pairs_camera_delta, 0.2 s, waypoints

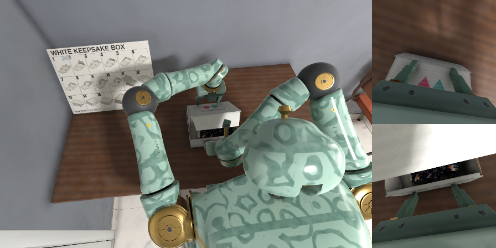R 126 80 771, -3 -2 100, 99 -12 3, 81. L 98 -102 833, 0 38 93, 99 -11 5, 79. Base. Camera 764, -2 -50 -87

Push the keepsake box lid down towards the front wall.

R: position x=+0 y=-4 z=+3 rotation rx=+0.4 ry=-0.2 rz=+0.1 | L: position x=+0 y=+2 z=+2 rotation rx=-0.3 ry=-0.1 rz=+0.2
